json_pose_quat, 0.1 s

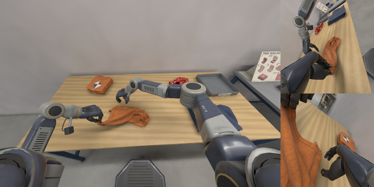R 547 135 908, 0 -1 -100, 28 96 -1, 37, tips 15 21 125, 24 73 126, 6 73 125, -10 40 66, -22 39 59. L 360 250 972, 0 -1 -100, -56 83 -1, 0, tips 15 -41 125, 24 -50 126, 6 -47 126, -10 -43 56, -22 -42 51. Base. Head 0 49. Camera 112 2 1504, 66 0 -75, 0 -100 0
{"right": {"position": [0.547, 0.135, 0.908], "rotation": [0.001, -0.139, -0.990, 0.003], "gripper": 0.037, "thumb": [0.015, 0.021, 0.125], "index": [0.024, 0.073, 0.126], "middle": [0.006, 0.073, 0.125], "ring": [-0.010, 0.040, 0.066], "little": [-0.022, 0.039, 0.059]}, "left": {"position": [0.360, 0.250, 0.972], "rotation": [0.001, 0.294, -0.956, 0.003], "gripper": 0.000, "thumb": [0.015, -0.041, 0.125], "index": [0.024, -0.050, 0.126], "middle": [0.006, -0.047, 0.126], "ring": [-0.010, -0.043, 0.056], "little": [-0.022, -0.042, 0.051]}, "base": [0.000, 0.000, 0.000], "head": [-0.001, 0.851]}

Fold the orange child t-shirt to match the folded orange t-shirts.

{"right": {"position": [0.538, 0.162, 0.894], "rotation": [0.000, -0.113, -0.994, 0.000], "little": [-0.021, 0.039, 0.059]}, "left": {"thumb": [0.021, -0.083, 0.099], "index": [0.017, -0.028, 0.114], "middle": [0.003, -0.028, 0.112], "ring": [-0.011, -0.043, 0.055], "little": [-0.022, -0.041, 0.051]}, "head": [0.002, 0.851]}
